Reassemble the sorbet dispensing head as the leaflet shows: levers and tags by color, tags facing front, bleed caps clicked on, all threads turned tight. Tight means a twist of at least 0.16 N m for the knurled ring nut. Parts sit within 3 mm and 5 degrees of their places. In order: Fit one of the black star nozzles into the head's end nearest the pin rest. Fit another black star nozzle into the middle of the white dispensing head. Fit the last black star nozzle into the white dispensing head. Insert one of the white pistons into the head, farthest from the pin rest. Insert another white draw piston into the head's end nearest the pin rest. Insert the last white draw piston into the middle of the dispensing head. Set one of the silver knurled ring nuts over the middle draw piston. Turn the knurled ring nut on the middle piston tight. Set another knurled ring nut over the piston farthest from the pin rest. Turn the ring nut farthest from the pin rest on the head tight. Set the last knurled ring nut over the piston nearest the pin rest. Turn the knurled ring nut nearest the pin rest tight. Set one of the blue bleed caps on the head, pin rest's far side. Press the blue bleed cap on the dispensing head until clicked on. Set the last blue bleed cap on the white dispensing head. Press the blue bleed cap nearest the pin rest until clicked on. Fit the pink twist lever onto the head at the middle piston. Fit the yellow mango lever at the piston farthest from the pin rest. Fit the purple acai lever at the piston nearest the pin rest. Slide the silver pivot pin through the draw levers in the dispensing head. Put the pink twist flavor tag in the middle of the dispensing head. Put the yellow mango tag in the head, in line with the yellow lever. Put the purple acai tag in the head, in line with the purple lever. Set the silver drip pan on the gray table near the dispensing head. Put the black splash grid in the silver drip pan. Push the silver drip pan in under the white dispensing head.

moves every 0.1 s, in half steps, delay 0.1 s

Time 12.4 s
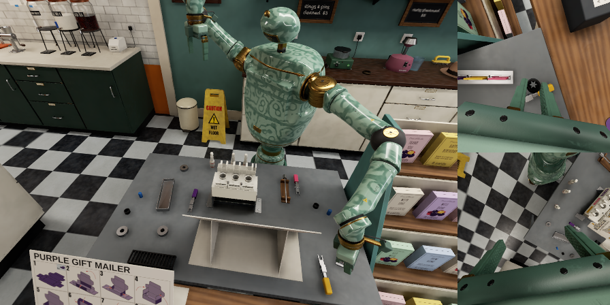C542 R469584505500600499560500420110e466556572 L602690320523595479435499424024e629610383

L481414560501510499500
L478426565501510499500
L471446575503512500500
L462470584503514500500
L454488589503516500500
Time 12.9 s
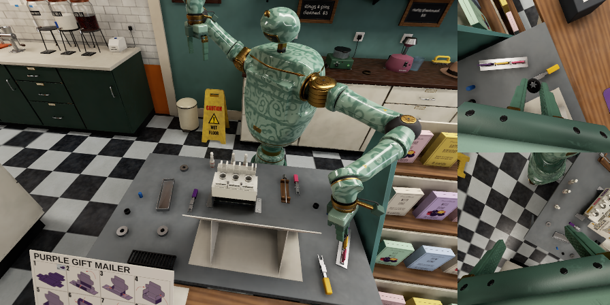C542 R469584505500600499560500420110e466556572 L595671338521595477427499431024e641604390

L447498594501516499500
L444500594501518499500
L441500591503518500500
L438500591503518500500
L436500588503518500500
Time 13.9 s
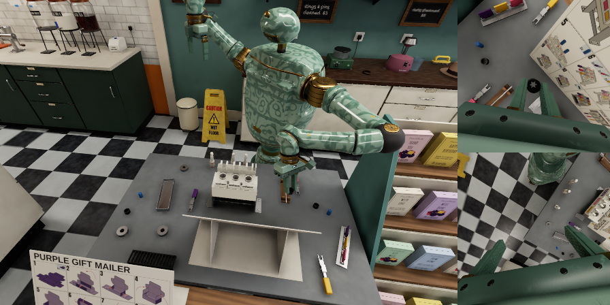C542 R469584505500600499560500420110e466556572 L561670383513595471409500458024e625606381

L416500566501518501500
L411498561500516500500
L410498557500516500500
L410498554501516501500
L421504549501514501500
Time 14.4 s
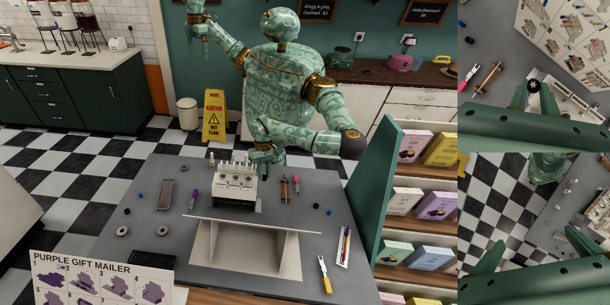C542 R468584505500600499560500420110e466556572 L537670399509595470404501472024e595609377

L438512537501512501500
L461518523
L483518509500504503500
L496512501
L500504500500500500500
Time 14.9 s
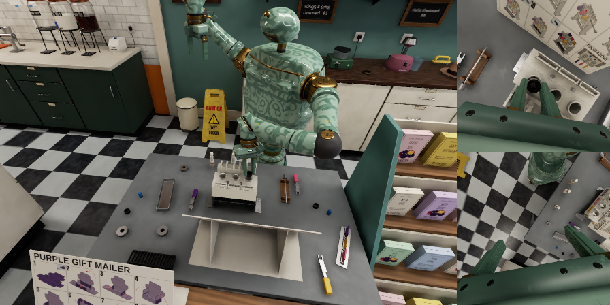C542 R468584505500600499560500420110e466556572 L525674406506595470402500480024e579611379

hold
hold
hold
L501502499
L500506500
L500510500
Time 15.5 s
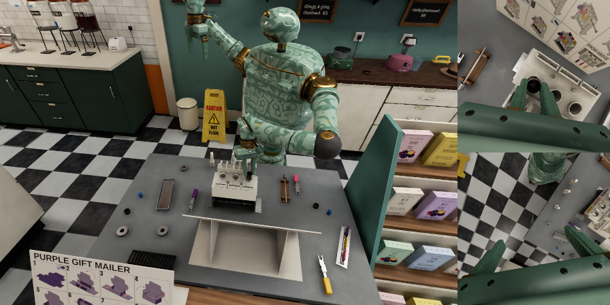C542 R469584505500600499560500420110e466556572 L525674406506595470402500479024e579612380

L500514500
L500518500
L500520500
hold
L501504501
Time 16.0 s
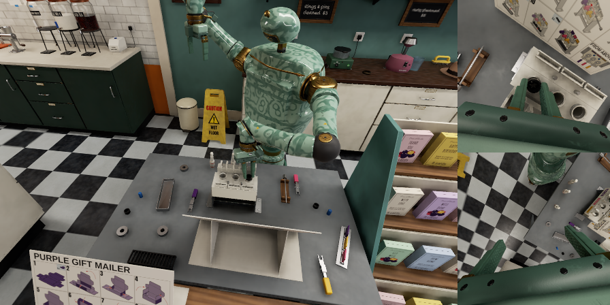C542 R469584505500600499560500420110e466556572 L525678406507595470402500479024e579615380

hold
hold
L501500501500500500510
hold
hold
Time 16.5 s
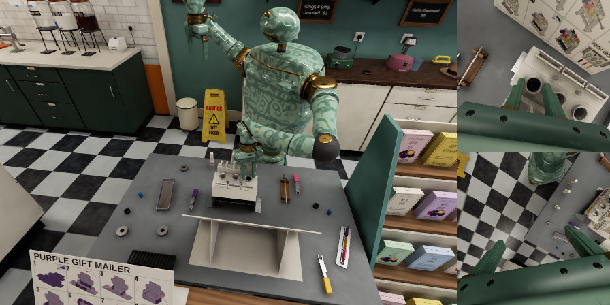C542 R469584505500600499560500420110e466556572 L525679406506595470402500479034e579615380

hold
hold
hold
L500482500
L500450500
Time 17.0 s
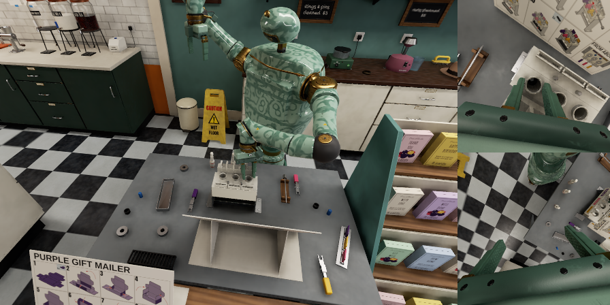C542 R469584505500600499560500420110e466556572 L525678406507595470402500479034e579615380

L500428500
L501422501499500499500
L500438500
L500468500
hold
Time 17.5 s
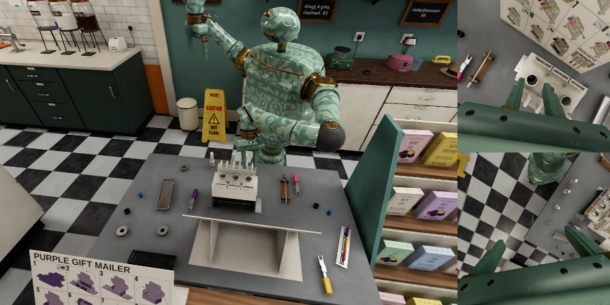C542 R469584505500600499560500420110e466556572 L525662406507595469402500480034e578603379

hold
hold
B500497503
B502490511
B505480524
B507469536
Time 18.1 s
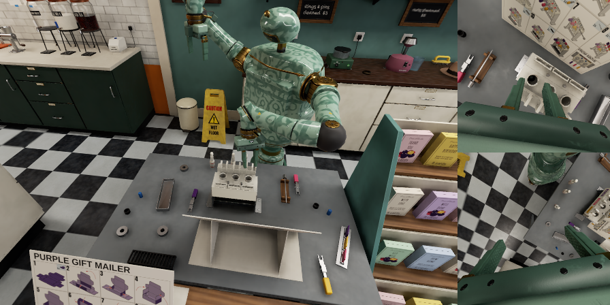C542 R468584504500600499562500421110e464556571 L525662406507595469402500478034e579603380

B509459547
B511452556
B513446563
B514442567
B515442567
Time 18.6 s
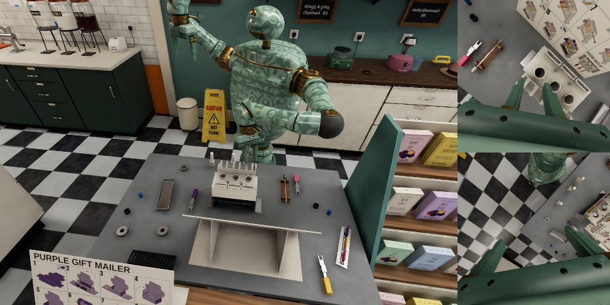C542 R452584500500600499575500434110e437556565 L527662414513595471408500461034e584603398

B515443567
B514445564
B512450558
B510457549
B507466539
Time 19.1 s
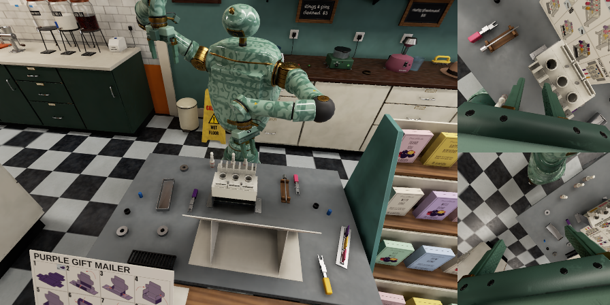C542 R433584489500600499588499453110e403556549 L526662423519595475420500440034e586603422

B505477527
B503488515
hold
hold
hold
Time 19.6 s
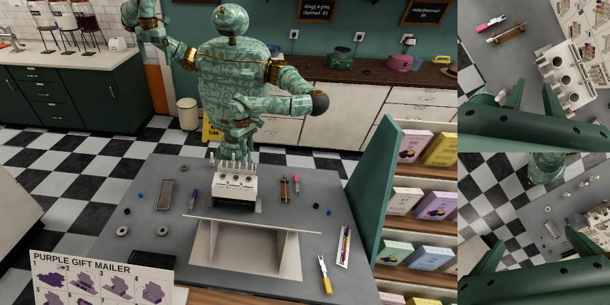C542 R427584484500600499592499461110e392556541 L525662427521595477426501433034e585603430

hold
hold
hold
hold
L517500494501502501500
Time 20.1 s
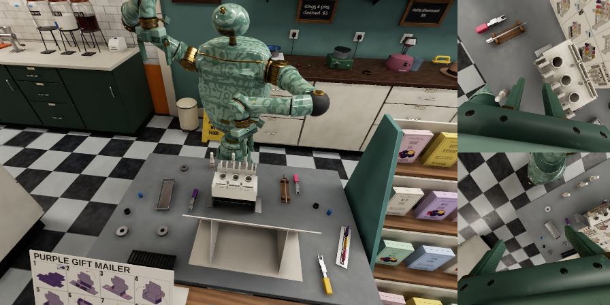C542 R427584484500600499592500461110e392556541 L525662427521595477426500433034e585603430

L537502486503504503500
L562506477506508506500
L580508470507510507504
L590514465507512507500
L592520467506512506505
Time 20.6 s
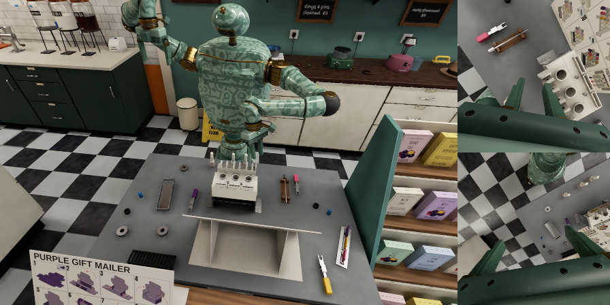C542 R427584484500600499592499461110e392556541 L537663422517596480422500437035e600606436

L587532468507512504500
L582542468509510506504
L582550468509510506500
L582550468506510506500
L582552468507512504500
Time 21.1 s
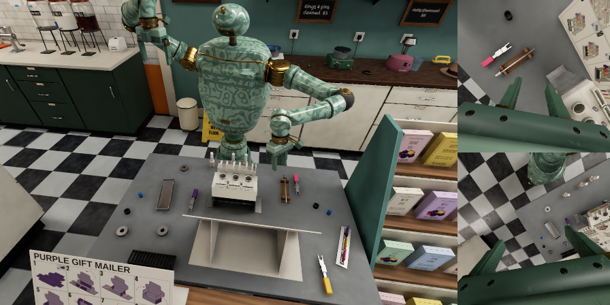C542 R427584484500600499592499461110e392556541 L561673413510599486416500445044e620610452

L580552470507512504505
L580552470507510504500
L582552468507510504500
L582552468507510504500
L580552470507512504500
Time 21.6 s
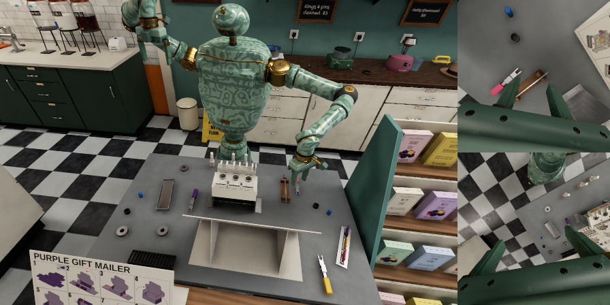C542 R427584484500600499592499461110e392556541 L583687405505600493411501454049e627610460

L579552471507512504500
L575548473507510504500
L559538477506508503500
L540524486
L518512493500502500500
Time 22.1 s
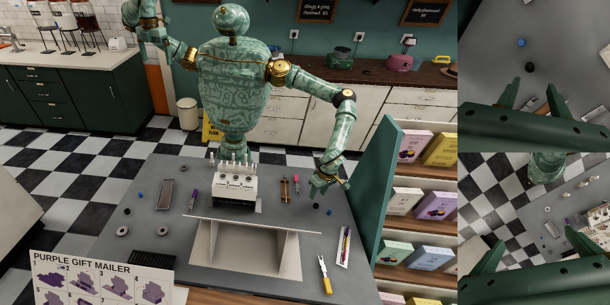C542 R427584484500600499592500461110e392556541 L603700398500600500408500462049e626614459

hold
hold
hold
hold
L501524504
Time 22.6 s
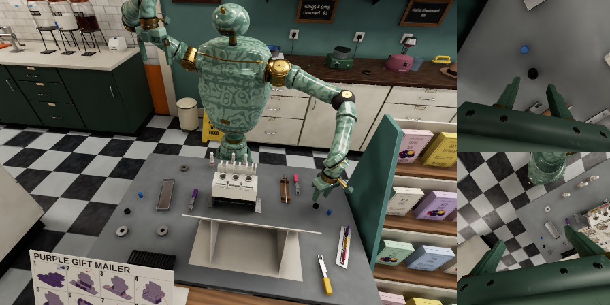C542 R427584484500600499592500461110e392556541 L606702397500600500407500463049e626614458

L501548507
L500556506
L500550503e486516489
L500544503
L499534501
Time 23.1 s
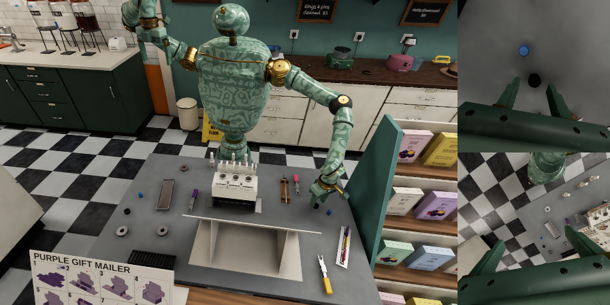C542 R427584484500600499592500461110e392556541 L606714398500600500407500463049e623619456

L500520503
L500506500
hold
hold
L500496500
L501496499501502501500
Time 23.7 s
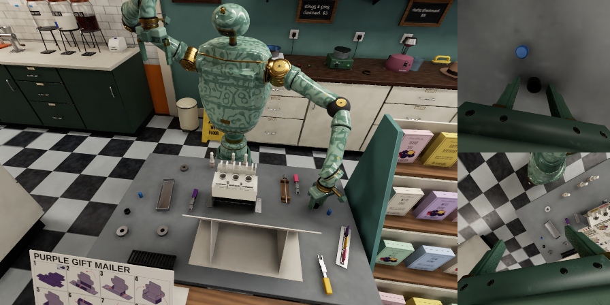C542 R427584484500600499592500461110e392556541 L606717398500600500407500463049e621621455

hold
L500498500500500500500
hold
L500498500500500500471
hold
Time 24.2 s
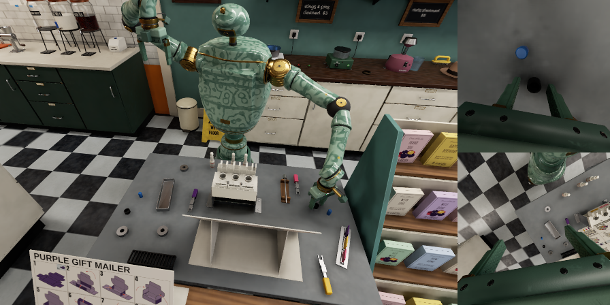C542 R427584484500600499592500461110e392556541 L606717397500600500407500463049e621621455

hold
hold
L499496501
L494488500500500500495
L479474496500502500500
L458458492500506500500
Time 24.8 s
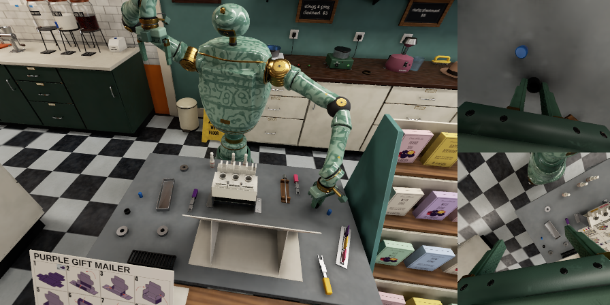C542 R427584484500600499592500461110e392556541 L605716397500600500407500464024e621620455

L438448486500510500500
L422442482500514500500
L412440481500514500500
L409440484500514500500
L411440488500514500500
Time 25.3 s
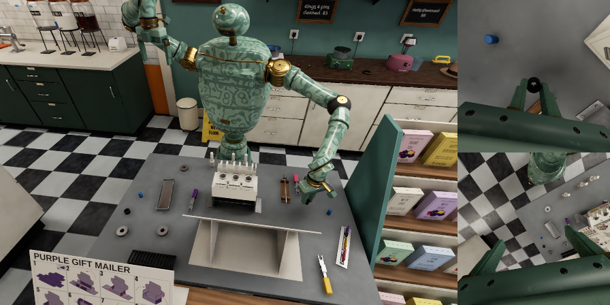C542 R427584484500600499592500461110e392556541 L588702393500600500404500472024e619618452

L411440494500514500500
L411440499500514500500e469482469
L411438502501514501500e464482468
L411438505501514501500
L411438508500514500500
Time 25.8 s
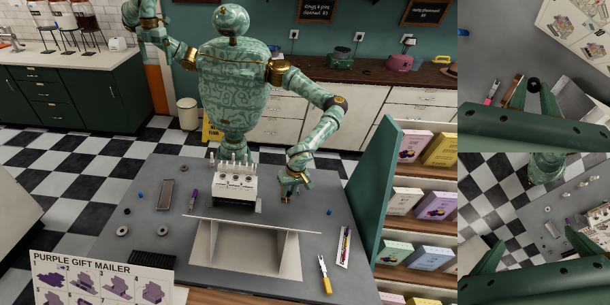C542 R427584484500600499592500461110e392556541 L564686391500600500401500485024e611614444

L411442513500514500500
L411450519500514500500
L407464526500516500500
L404480535501516499500
L403492542501516501500
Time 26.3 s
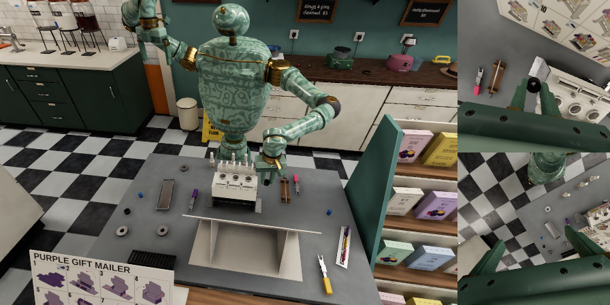C542 R427584484500600499592500461110e392556541 L540673395500600500400500499024e599611436

L401498546501516501500
L411502544500514500500
L424506540500512500500e445500485
L445510527500510503500e459502490
L472512514
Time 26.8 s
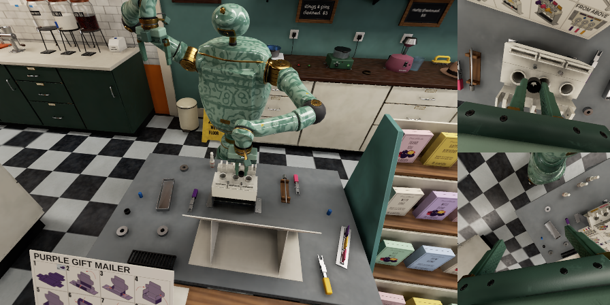C542 R427584484500600499592500461110e392556541 L515672406501600500401501512024e583612430

L490512507500502500500
hold
hold
hold
hold
